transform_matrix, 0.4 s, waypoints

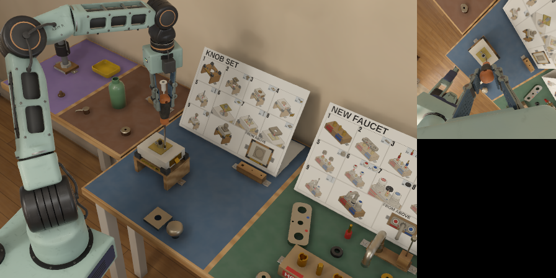R 509 -21 1096, -2 2 -100, 79 -61 -3, 31. Base. Camera -475 -615 1963, 68 31 -66, 42 -91 1
matrix: 0.608 0.794 -0.015 0.509 0.794 -0.608 0.023 -0.021 0.009 -0.026 -1.000 1.096; gripper: 0.031
base: 0.000 0.000 0.000

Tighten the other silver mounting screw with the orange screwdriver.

matrix: 0.559 0.829 -0.018 0.510 0.829 -0.558 0.021 -0.018 0.007 -0.026 -1.000 1.125; gripper: 0.000
